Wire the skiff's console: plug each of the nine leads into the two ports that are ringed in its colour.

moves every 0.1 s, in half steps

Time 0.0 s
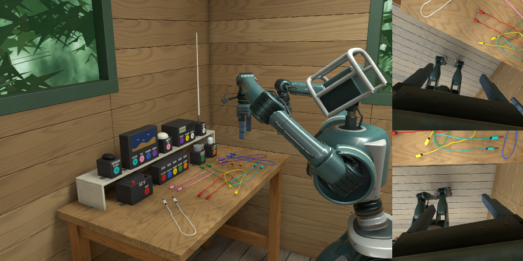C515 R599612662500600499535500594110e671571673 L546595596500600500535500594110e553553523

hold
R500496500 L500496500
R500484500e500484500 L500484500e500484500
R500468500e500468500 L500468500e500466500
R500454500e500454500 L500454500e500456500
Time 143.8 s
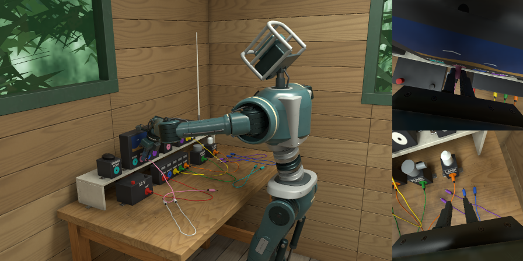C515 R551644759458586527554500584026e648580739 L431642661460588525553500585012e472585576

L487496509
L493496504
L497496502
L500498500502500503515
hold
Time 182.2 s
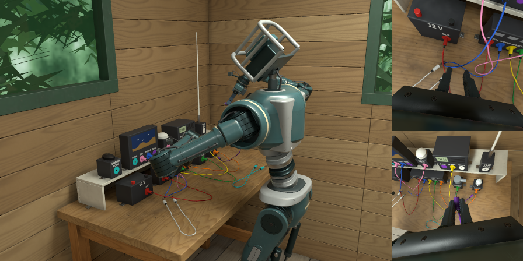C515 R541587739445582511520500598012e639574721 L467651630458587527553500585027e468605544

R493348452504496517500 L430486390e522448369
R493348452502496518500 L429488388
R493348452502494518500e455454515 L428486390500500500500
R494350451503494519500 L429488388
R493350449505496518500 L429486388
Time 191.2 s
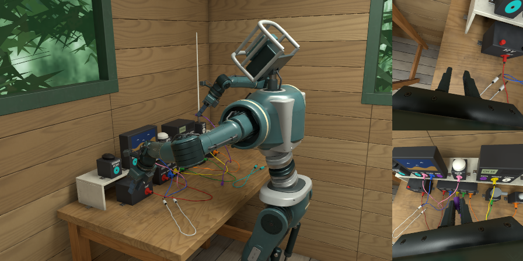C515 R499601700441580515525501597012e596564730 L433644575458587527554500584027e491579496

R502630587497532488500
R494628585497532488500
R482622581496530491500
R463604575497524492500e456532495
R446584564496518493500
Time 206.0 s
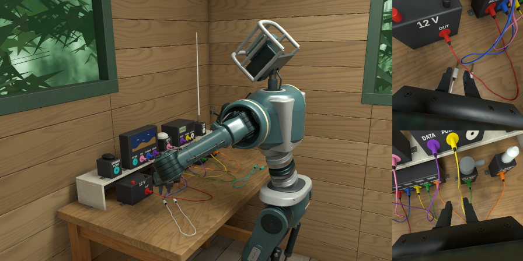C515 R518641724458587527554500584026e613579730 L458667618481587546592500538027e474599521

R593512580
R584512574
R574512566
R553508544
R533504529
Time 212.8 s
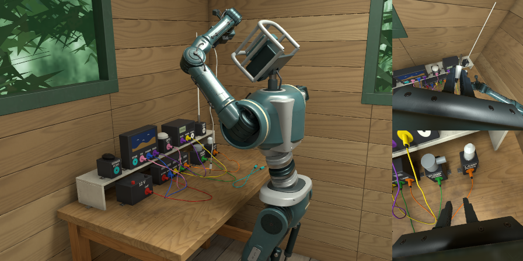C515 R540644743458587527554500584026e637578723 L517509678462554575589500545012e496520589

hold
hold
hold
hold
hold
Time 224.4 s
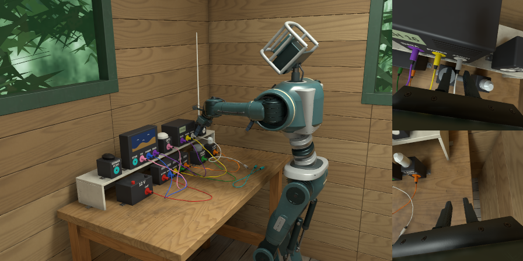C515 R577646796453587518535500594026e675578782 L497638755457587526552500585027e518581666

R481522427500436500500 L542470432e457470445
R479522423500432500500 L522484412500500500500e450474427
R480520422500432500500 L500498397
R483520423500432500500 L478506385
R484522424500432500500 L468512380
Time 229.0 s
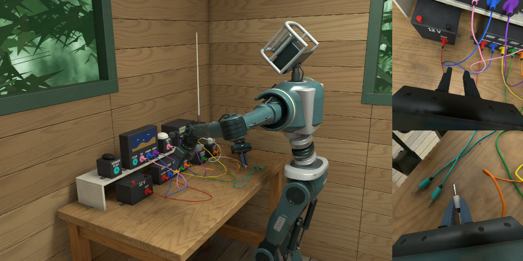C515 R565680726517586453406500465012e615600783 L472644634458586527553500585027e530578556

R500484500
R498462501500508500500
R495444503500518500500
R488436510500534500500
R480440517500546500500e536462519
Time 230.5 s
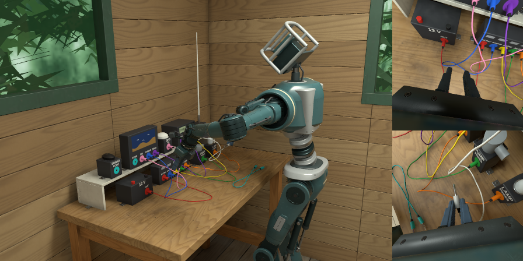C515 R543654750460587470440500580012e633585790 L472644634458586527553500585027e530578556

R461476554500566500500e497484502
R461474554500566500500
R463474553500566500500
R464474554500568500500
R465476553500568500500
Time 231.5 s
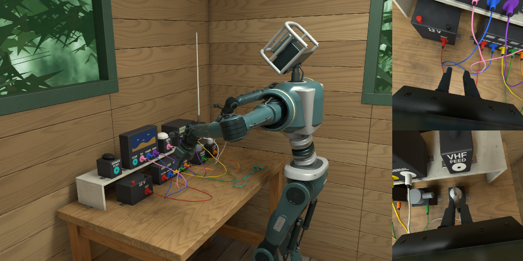C515 R523643777455586523546500589012e618582788 L472644634458586527553500585027e530578556

R474502522500520500500e470496491
R482500512
R492502505500502500500
hold
R500500500
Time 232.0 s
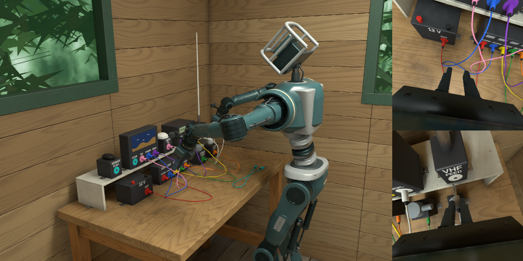C515 R519643780458587527554500584012e613582786 L472644634458586527553500585027e530578556

hold
hold
R500500507
R500498514
R496498517
R492500513
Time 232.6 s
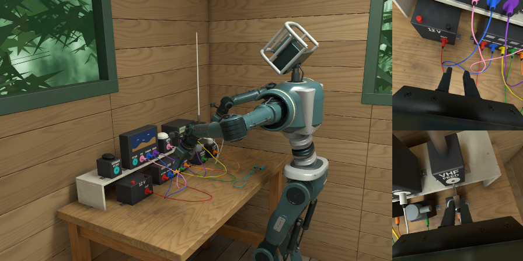C515 R519643782458587527554500584012e614582786 L472644634458586527553500585027e530578556

R484500513
R480498513
R477498515
R477500515
R477500515
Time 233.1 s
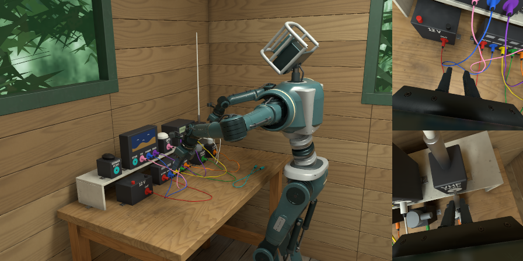C515 R513643786458587527554500584012e610582785 L472644634458586527553500585027e530578556

R473500517
R470498520
R469498522
R474496519
hold
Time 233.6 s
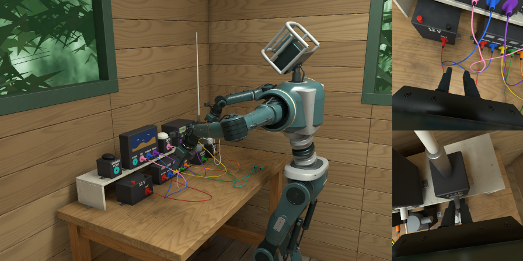C515 R511643787460588526553499585012e606583783 L472644633457586527553500585027e530578556

hold
hold
R479496516 L497504502
hold
L497504502499502498500
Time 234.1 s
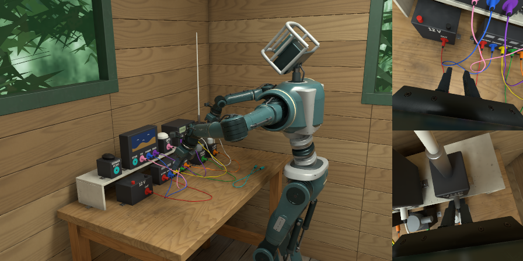C515 R511643787460588526553499585012e606583783 L472644633457586527553500585027e530578556

hold
hold
R486498511
R493498507
R495500503e509496503
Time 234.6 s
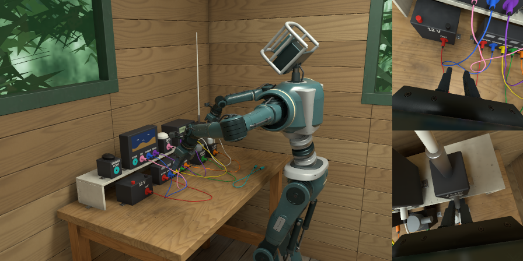C515 R511643787459588526553499585012e607583783 L472644634458587527554500584027e530578556

R498500501502500506514e507496503
R498500501502500503500e504494502
hold
hold
R502496499 L501498502
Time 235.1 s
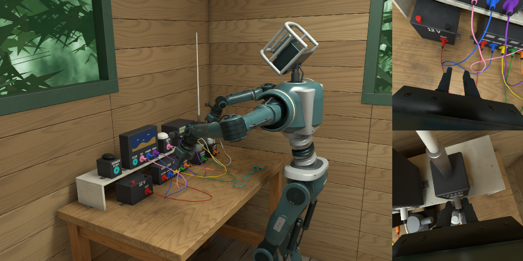C515 R511643787458587527553499585026e607582784 L472644634458587527554500584027e530578556

R505494497 L511502510500504500500
R512488492 L523506521500508500500
R525478484 L546510537500518500500
R540470477 L568514556500526500500
R559466474 L585518572500532500500e474500522
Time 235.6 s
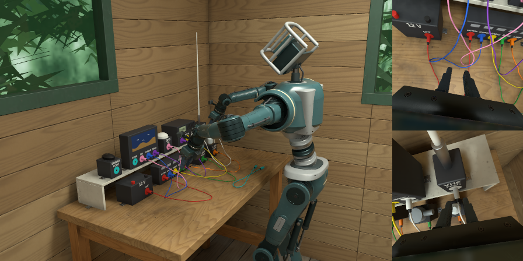C515 R517638783458587527553499585026e612580786 L483647643462587533566500575027e529579557

R573470477 L595520581500536500500e463500531
R589484490 L602520587500540500500e456504543
R596502509 L602522587500540500500e450510552
R602512529 L602524584500540500500e446512564
R603520541 L602522584500540500500e444516575
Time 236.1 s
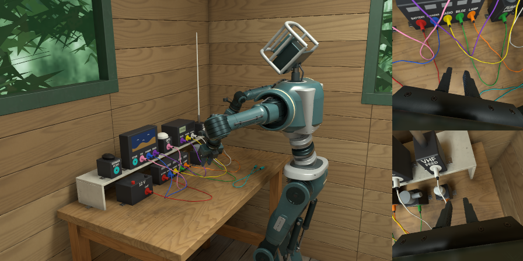C515 R541636785458586527553500584026e634578791 L509653665476587544588500548027e517580569

R604524547 L602520584502540499500e446520585
R605524548 L603520586502540499500
R604522547 L602520584500538500500
R603522545 L601522582500538500500
R594522542 L601522582500540500500e471534621
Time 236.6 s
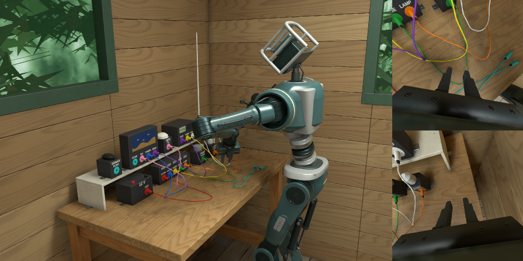C515 R568642797458587527553500585026e663578787 L535658688493587549599500514027e504588596

R581518536500502500500 L601522582502540499500e482528626
R557512525 L603520581502540499500e494526630
R537508517 L603520581500540500500e506526630
R515504509 L603520581500540500500e517524629
L602520580500538500500e527522623
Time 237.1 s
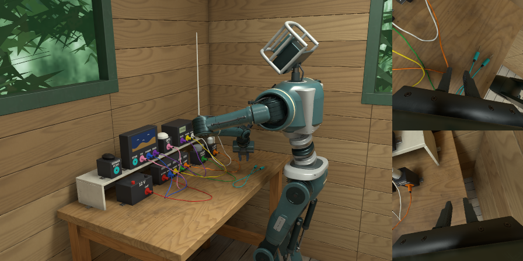C515 R579644802458587527554500584026e675578782 L562664709511587549598500478027e503595630

L593520571499536498500e532514608
L578514561502530499500e535508591
L554510543502522499500
L534506526500514500500
L515502512500506500500
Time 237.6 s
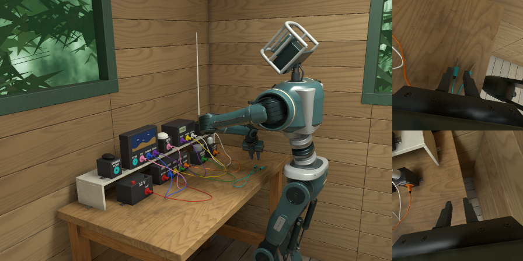C515 R579644802458587527554500584026e675578782 L577667721521587545591500458027e511597651

hold
L500500500
hold
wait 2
L500508500
L500518500
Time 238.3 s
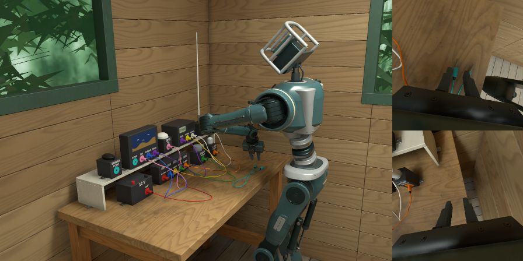C515 R579644802458587527554500584026e675578782 L578668721521587545591500458027e511598651

L498534501500498500500
L497544499500496500500
L499548498500496500500
L499542498
L498530501
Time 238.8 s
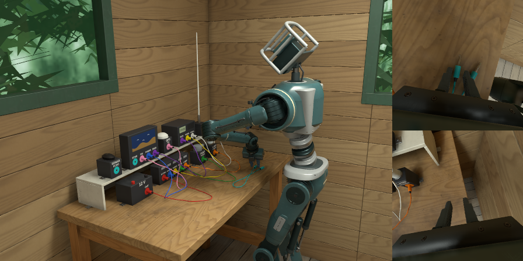C515 R579644802458587527554500584026e675578782 L577679721520587546592500460027e514605650

L498518501500498500473
L500510500
L500504500500500500500
hold
hold
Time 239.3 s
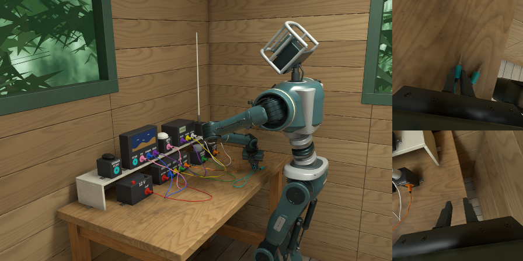C515 R579644802458587527554500584026e675578782 L577680722519586546592500461013e514607650

hold
L502502499
L502494499
L502482499
L497456499500498500500e488470503
L493430497502494499500e483458499
L486400497502488499500e476444492
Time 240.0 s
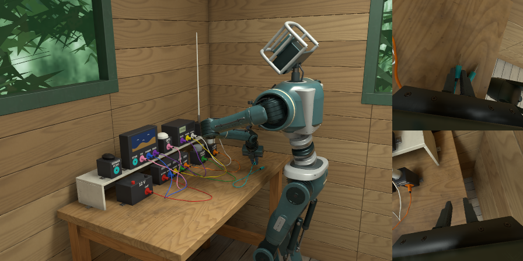C515 R579644802458587527554500584026e675578782 L576672721519586547593500463013e512601650

L480378494503482498500e474436486
L471362492504476500500e473430480
L467354490506470498500e476426478
L465348490506468498500e482416480
L462348489506468498500e485412481
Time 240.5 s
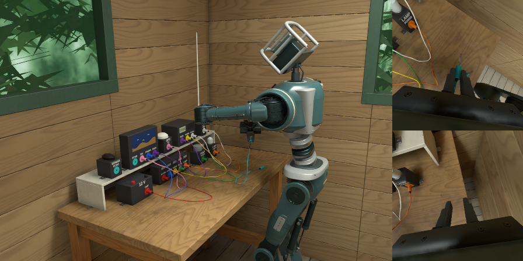C515 R579644802458587527554500584026e675578782 L569636719509584554599500484013e505583645

L462348489507468500500e489412476
L462348489507468500500e495410474
L460348486507472500500e499410465
L458350479507476500500e501416454
L454350473510482501500e504424440
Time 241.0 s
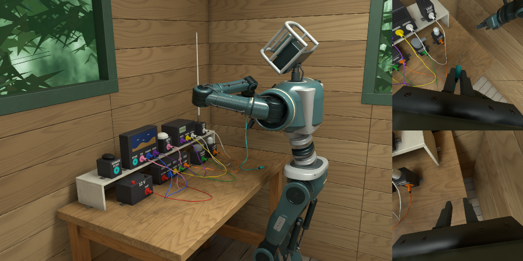C515 R579644802458587527554500584026e675578782 L559596715494580560599500510013e504560636

L452356469511486502500
L449354466512490504500
L448356464511492502500
L448356464513492501500
L448356464514492503500
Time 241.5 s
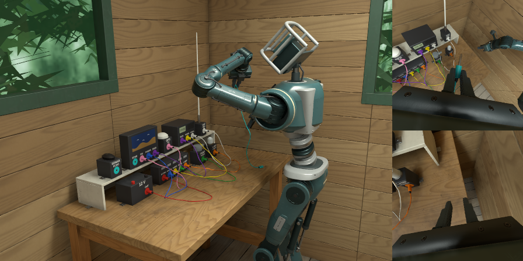C515 R579644802458587527554500584026e675578782 L546558706487573567598500520013e506547619

L448356464512492504500
L447358463512492504500e522458467
L445364459512490504500e523460469
L440378455511490502500e521468470
L431400445511492502500
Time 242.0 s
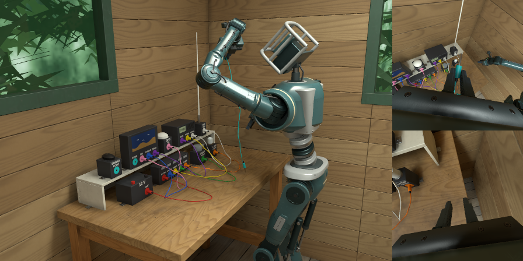C515 R579644802458587527554500584026e675578782 L532522695480565573596500527013e511537610

L423428436509494503500
L421452430507494503500
L429472434
L448486453503498501500
L468494473501498502500
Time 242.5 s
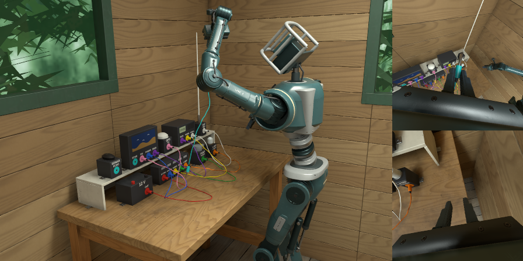C515 R579644802458587527554500584026e675578782 L514510679476561576595499530013e511540600

L485498488
L495498496
hold
hold
hold
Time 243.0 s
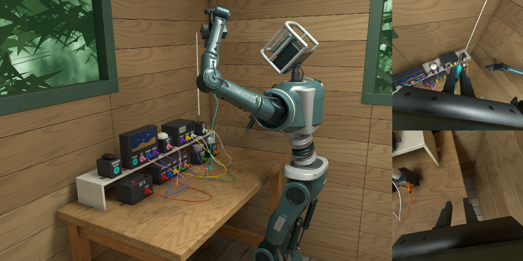C515 R579644802458587527554500584026e675578782 L512510677475561576595500531013e511540599

hold
hold
hold
hold
hold
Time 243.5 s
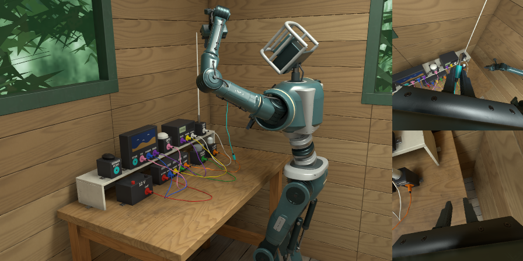C515 R579644802458587527554500584026e675578782 L512510677475561576595500531013e511540599

hold
hold
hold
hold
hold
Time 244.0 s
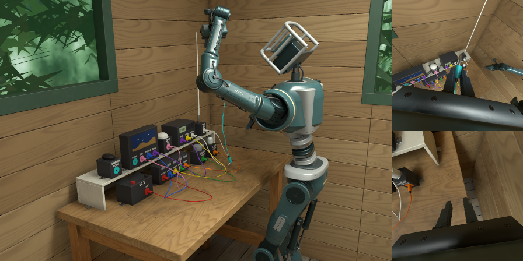C515 R579644802458587527554500584026e675578782 L512510677475561576595500531013e511540599

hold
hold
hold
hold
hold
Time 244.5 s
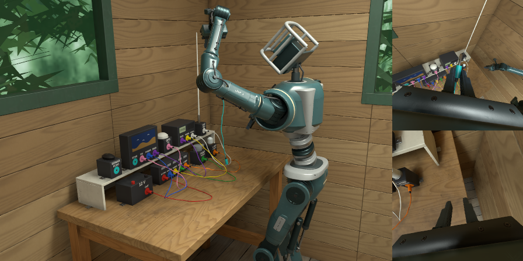C515 R579644802458587527554500584026e675578782 L512510677475561576595500531013e511540599

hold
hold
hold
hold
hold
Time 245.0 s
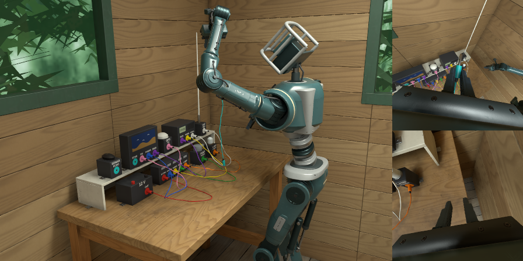C515 R579644802458587527554500584026e675578782 L512510677475561576595500531013e511540599

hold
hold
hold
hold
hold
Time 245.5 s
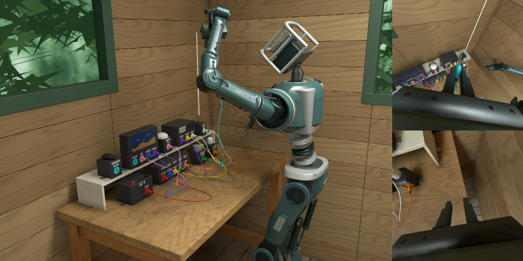C515 R579644802458587527554500584026e675578782 L512510677475561576595500531013e511540599

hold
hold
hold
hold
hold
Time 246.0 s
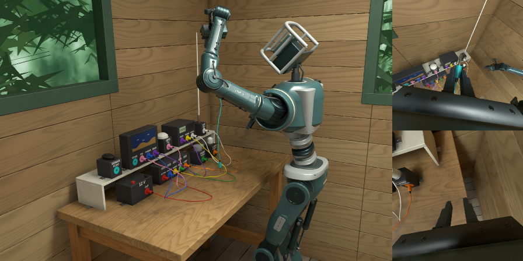C515 R579644802458587527554500584026e675578782 L512510677475561576595500531013e511540599

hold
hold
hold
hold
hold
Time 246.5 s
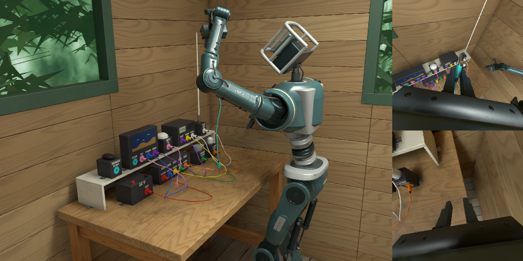C515 R579644802458587527554500584026e675578782 L512510677475561576595500531013e511540599

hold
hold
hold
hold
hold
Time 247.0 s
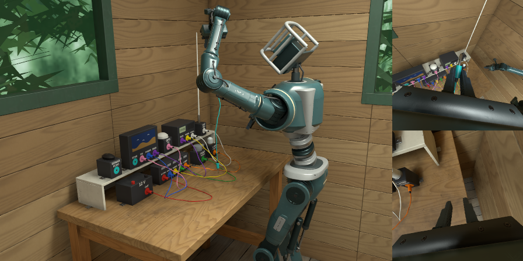C515 R579644802458587527554500584026e675578782 L512510677475561576595500531013e511540599

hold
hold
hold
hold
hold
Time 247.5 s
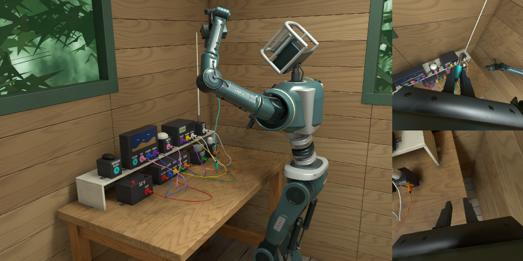C515 R579644802458587527554500584026e675578782 L512510677475561576595500531013e511540599

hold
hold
L498516497499498498500
L496536491
L492570481496494498500e493540457
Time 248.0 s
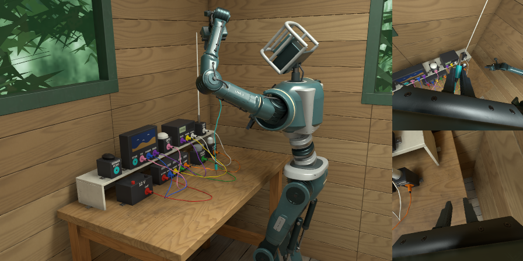C515 R579644802458587527554500584026e675578782 L512513676475561575595500532013e511542598

L489602472491490497500
L482628461487488494500
L477644453483486492500
L469648444480484491500
L463646436476484489500
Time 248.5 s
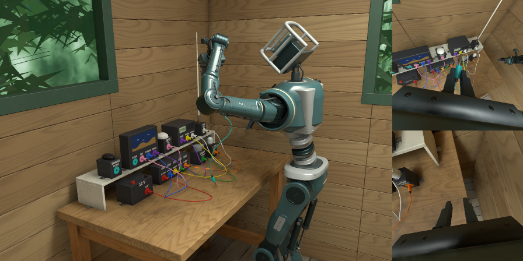C515 R579644802458587527554500584026e675578782 L507546666470571564590500543013e512560579

L461644432475484487500
L457642430474482486500
L450634430477480486500
L437626429482480488500
L421612430487480492500
